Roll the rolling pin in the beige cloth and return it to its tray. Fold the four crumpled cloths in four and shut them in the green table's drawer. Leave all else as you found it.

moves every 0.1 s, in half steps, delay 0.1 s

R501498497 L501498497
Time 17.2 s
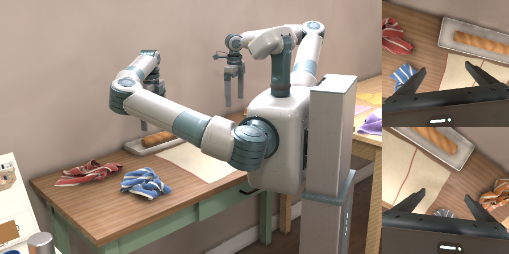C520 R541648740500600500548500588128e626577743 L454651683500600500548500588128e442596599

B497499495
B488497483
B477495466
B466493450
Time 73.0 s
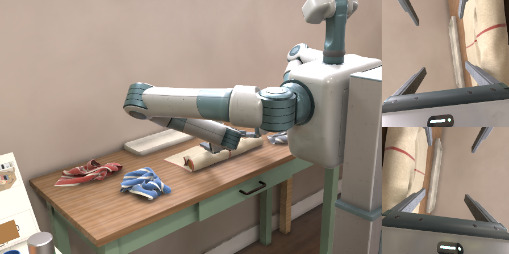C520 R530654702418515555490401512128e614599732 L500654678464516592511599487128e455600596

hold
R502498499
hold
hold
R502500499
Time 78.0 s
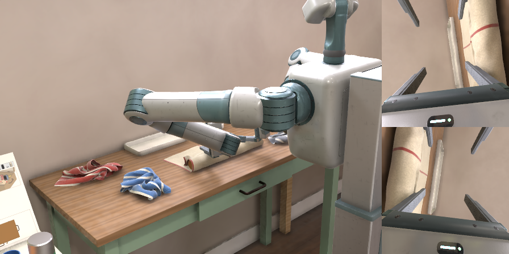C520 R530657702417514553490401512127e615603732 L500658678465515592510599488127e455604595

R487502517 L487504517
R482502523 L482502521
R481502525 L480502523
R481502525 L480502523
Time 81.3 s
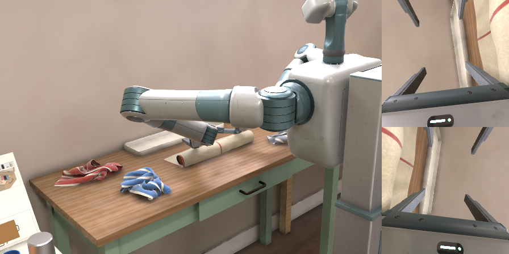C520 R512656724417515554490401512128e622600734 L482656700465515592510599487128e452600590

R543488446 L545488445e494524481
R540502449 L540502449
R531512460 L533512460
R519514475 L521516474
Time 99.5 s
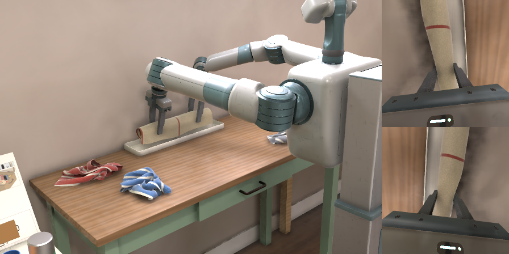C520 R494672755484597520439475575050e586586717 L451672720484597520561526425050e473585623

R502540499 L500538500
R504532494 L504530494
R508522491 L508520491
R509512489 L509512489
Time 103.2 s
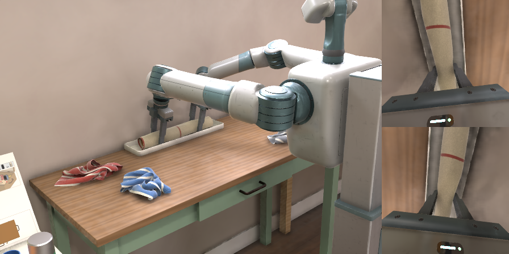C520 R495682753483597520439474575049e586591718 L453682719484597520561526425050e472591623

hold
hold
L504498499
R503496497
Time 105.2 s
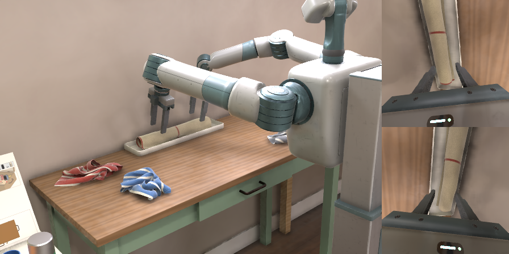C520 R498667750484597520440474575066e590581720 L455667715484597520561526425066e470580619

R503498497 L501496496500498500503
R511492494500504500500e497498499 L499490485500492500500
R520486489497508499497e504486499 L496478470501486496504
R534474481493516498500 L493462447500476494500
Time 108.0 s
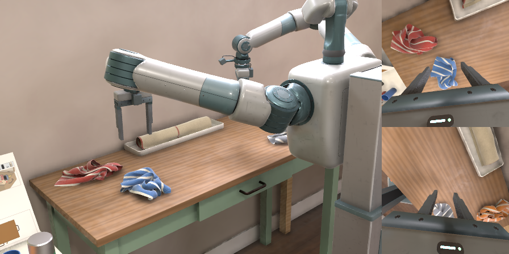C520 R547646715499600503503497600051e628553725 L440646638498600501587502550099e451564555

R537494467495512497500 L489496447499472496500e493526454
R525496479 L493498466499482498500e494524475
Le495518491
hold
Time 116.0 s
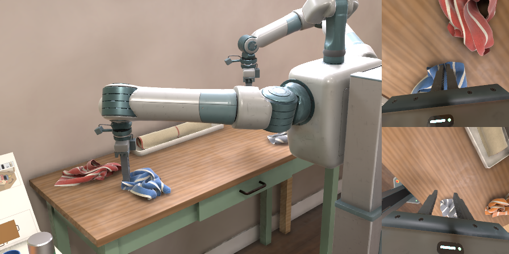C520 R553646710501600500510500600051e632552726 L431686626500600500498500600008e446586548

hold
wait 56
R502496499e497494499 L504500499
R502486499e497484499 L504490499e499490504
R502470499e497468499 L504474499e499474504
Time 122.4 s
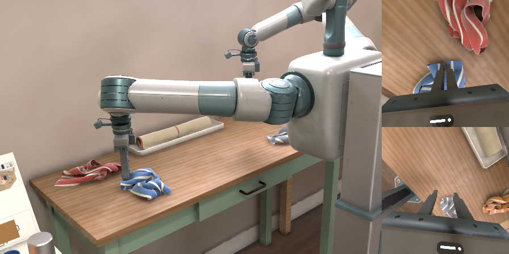C520 R553638710501600500510500600051e632545725 L431679625500600500498500600007e446580548

R502438499e498444501 L502434499e499442504
R502442499e496446501 L502440499e500444506
R502444499e496448501 L502442499e500446506
R504446499e496448501 L502444499e500448506
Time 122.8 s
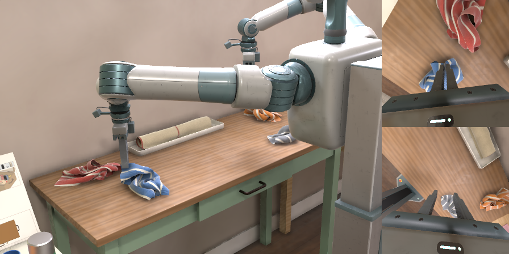C520 R553628710501600500510500600051e633536725 L431669625500600500498500600007e446570548

R504446499e496448501 L504444499e500448506
R504444499e496448501 L504444499e500446506
R502444499e496450501 L504444499e501446508
R502450499e496452501 L502448499e499450509
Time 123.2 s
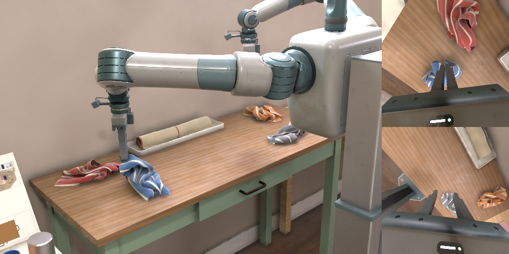C520 R553619710501600500510500600051e633527725 L431660625500600500498500600007e446562548

R504462499e493458504 L502458499e499456511
R504476499
hold
hold
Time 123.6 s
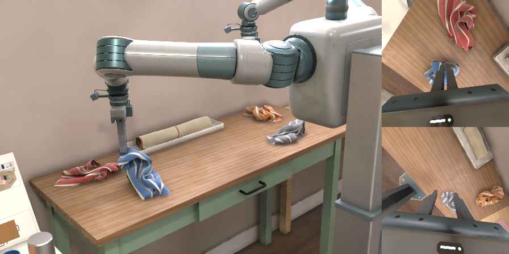C520 R553613710501600500510500600051e632519725 L431654625500600500498500600007e446554548

hold
hold
hold
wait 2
L508478499501504502500
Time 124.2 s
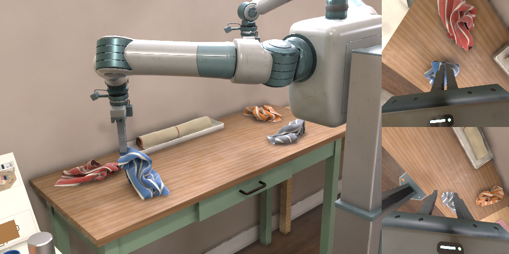C520 R553613710501600500510500600051e632519725 L431654625500600500498500600007e446554548

L514454498500510500500
L525422498500516500500
L533398498500520500500
L539386504500524500500e508452491
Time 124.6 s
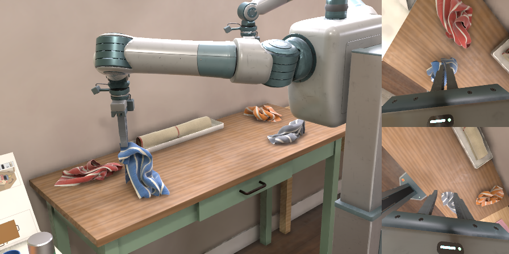C520 R553613710501600500510500600051e632519725 L433647625500600500503500600007e447552546

L543384509500526500500e508450499
L544388517500526500500e509448508
L545394523500526500500
L545400527500526500500
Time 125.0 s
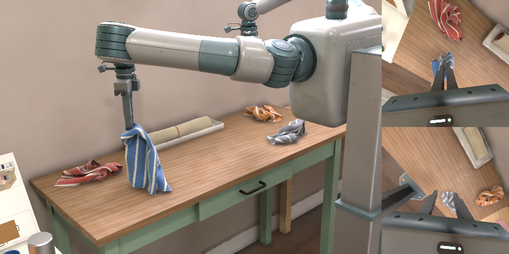C520 R553613710501600500510500600051e632519725 L439629627499600501517500598007e448544543

L542406532500528500500
L543410541501530502500
L546414550501532504500
L552416563504532505500e513452559
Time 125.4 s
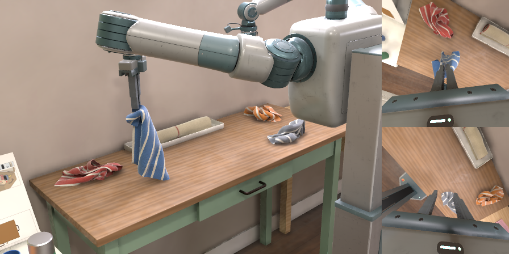C520 R553613710501600500510500600051e632519725 L445615633499600501533499595007e449537546

L556420574504532505500
L559422584504532505495
L563428589504534505500
L563436591504534505500
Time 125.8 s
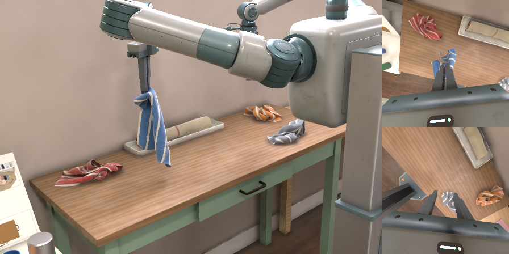C520 R553613710501600500510500600051e632519725 L454602645496600503549499587004e451530555

L564446593506534504500e525464589
L563456591506532506500
L563464589507532508500
L565470588508530510500
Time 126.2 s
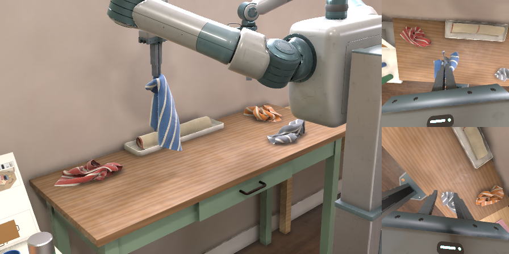C520 R553613710501600500510500600051e632519725 L463594660494600507564499577004e455524569

L565476590508530512500
L566478592509530514500e534480586
L567480594509530514500e539482586
L570482597511530513500e541484587
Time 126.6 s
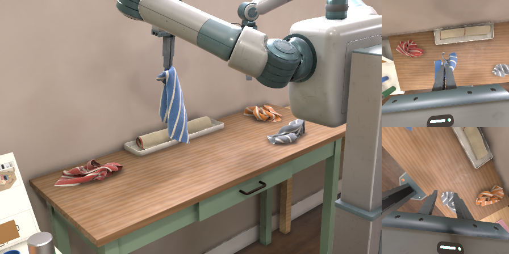C520 R553613710501600500510500600051e632519725 L473590675489599512576501565004e460520582

L569486595511530513500e543490585
L563490583508526512500
L550494563507520508500
L532496540504512505500
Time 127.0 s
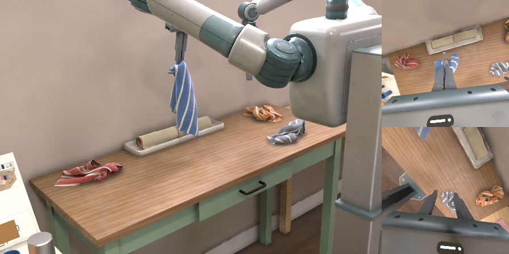C520 R553613710501600500510500600051e632519725 L484588690484597518585504552004e466517595

hold
hold
hold
hold
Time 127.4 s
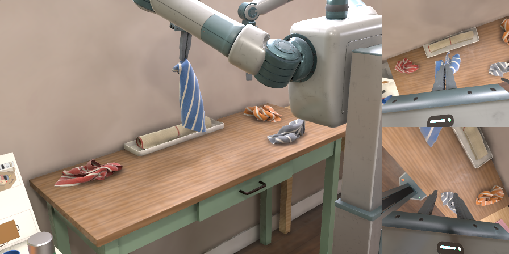C520 R553613710501600500510500600051e632519725 L486588694484597520587505549004e469517600

hold
hold
hold
L499498496
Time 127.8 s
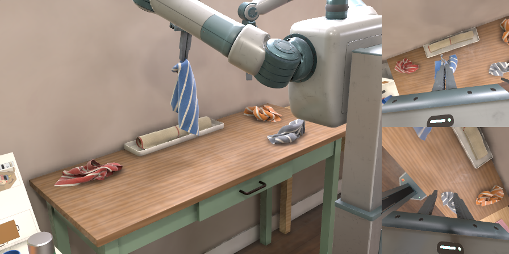C520 R553613710501600500510500600051e632519725 L486588694484597520587505549004e469517600

L498498494
hold
hold
hold
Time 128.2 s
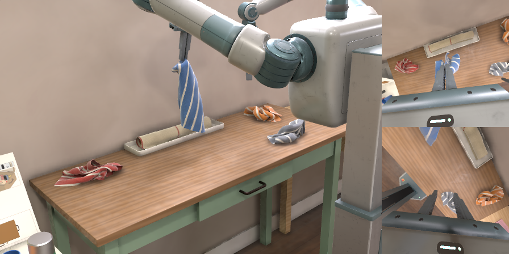C520 R553613710501600500510500600051e632519725 L486588693484597520587504549004e468517599

hold
hold
hold
hold
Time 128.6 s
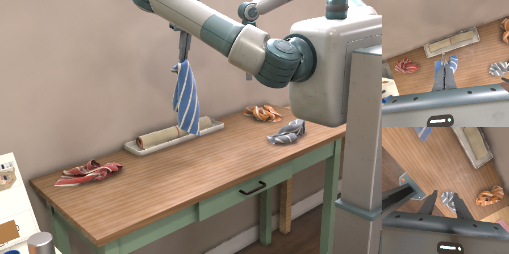C520 R553613710501600500510500600051e632519725 L486588693484597520587505549004e468517599

hold
hold
hold
hold
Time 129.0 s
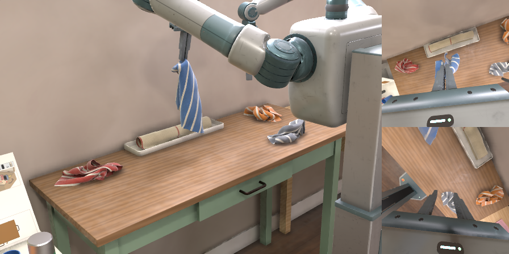C520 R553613710501600500510500600051e632519725 L486588693484597520587505549004e468517599

hold
hold
hold
hold
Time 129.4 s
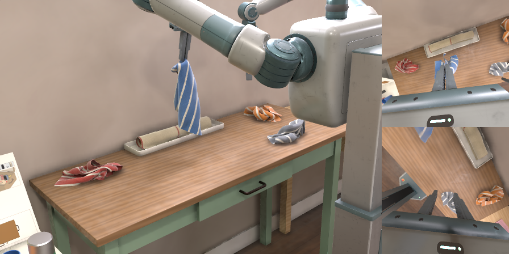C520 R553613710501600500510500600051e632519725 L486588693484597520587505549004e468517599

hold
hold
hold
hold
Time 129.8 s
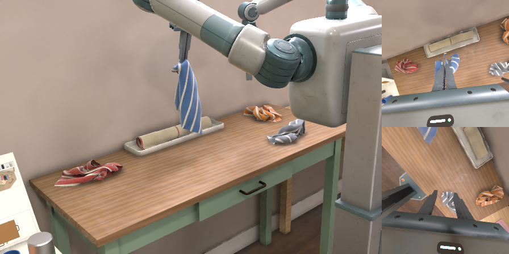C520 R553613710501600500510500600051e632519725 L486588693484597520587505549004e468517599

hold
hold
hold
hold
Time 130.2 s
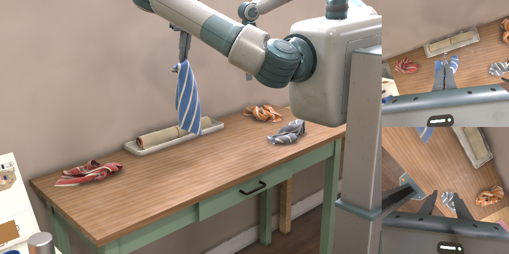C520 R553613710501600500510500600051e632519725 L486588693484597520587505549004e468517599

hold
hold
hold
hold
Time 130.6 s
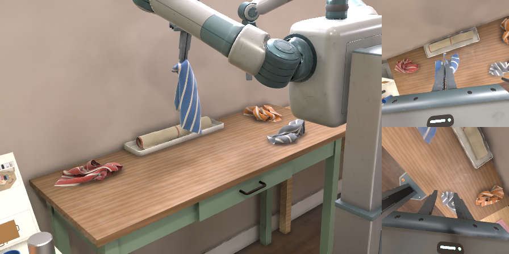C520 R553613710501600500510500600051e632519725 L486588693484597520587505549004e468517599

hold
hold
hold
hold
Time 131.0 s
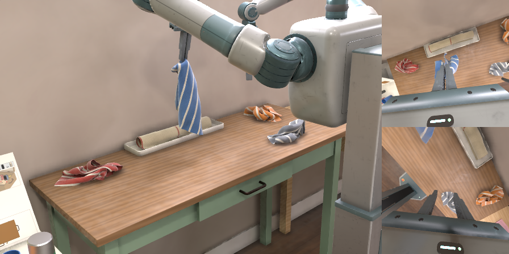C520 R553613710501600500510500600051e632519725 L486588693484597520587505549004e468517599

hold
hold
hold
hold
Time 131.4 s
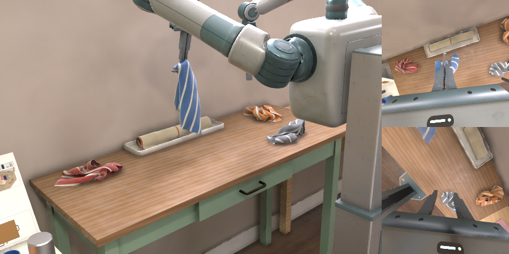C520 R553613710501600500510500600051e632519725 L486588693484597520587505549004e468517599

hold
hold
hold
hold
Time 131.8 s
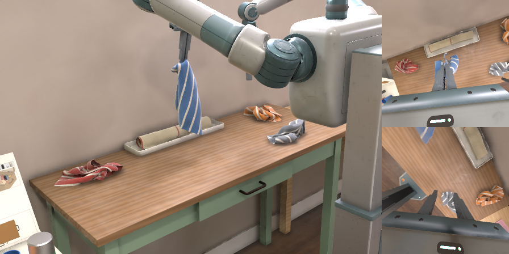C520 R553613710501600500510500600051e632519725 L486588693484597520587505549004e468517599

hold
hold
hold
L504500499
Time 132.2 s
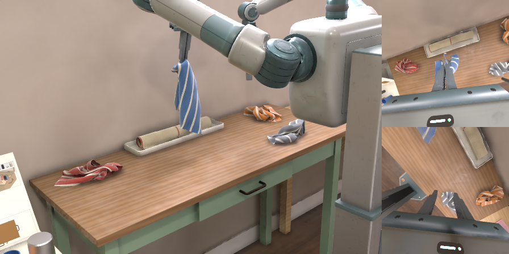C520 R553613710501600500510500600051e632519725 L486588693484597520587505549004e468517599

L507514502500502500500
L514534504
L523560507497502499500
L534578508497500497500e504536537
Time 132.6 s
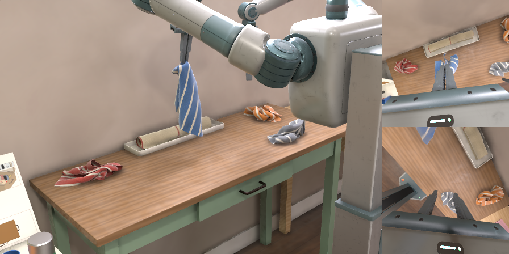C520 R553613710501600500510500600051e632519725 L487591694484597520587505549004e468518600

L539590504496500495500e502540539
L541592497496500495500e501542535
L541592489e497544530
L542590480497502497500e497542524
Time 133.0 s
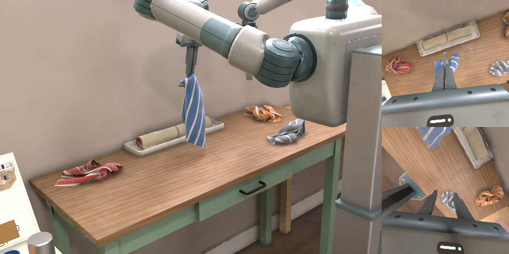C520 R553613710501600500510500600051e632519725 L493605695486597517587504549004e469524605

L543588471497500497500
L548586465497500497500
L552584460497500497500
L555582457
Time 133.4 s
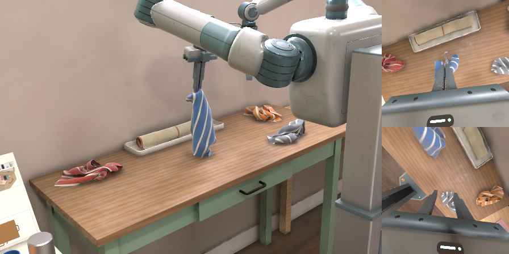C520 R553613710501600500510500600051e632519725 L500620691487598516587503549004e468530608

L557582454
L556580452497500499500e501538521
L554580453e503538522
L550580452e503540522
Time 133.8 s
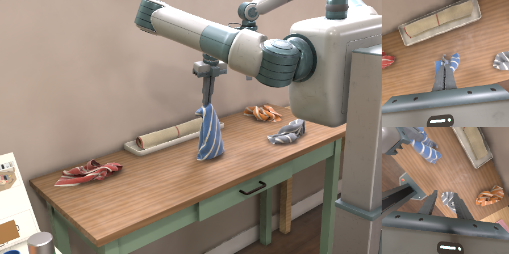C520 R553613710501600500510500600051e632519725 L509633684488598515587503549004e468536611

L545582452499502498500e502546520
L543582450
L541582446
L543582444
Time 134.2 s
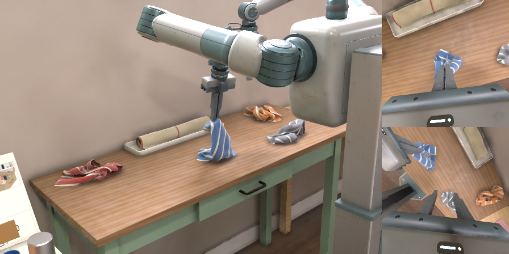C520 R553613710501600500510500600051e632519725 L516647677489598514587503548004e468542614

L542580442
L542578442
L542576442e506560519
L546574441
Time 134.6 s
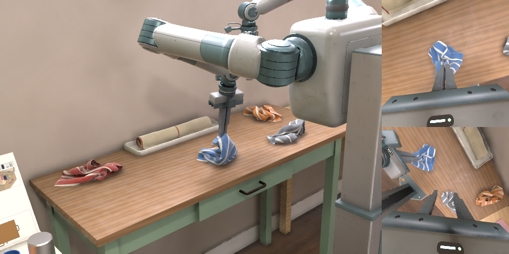C520 R553613710501600500510500600051e632519725 L523660668489598514588503548004e468552617

L547570438
L550568435
L552566433
L552562433e519570519
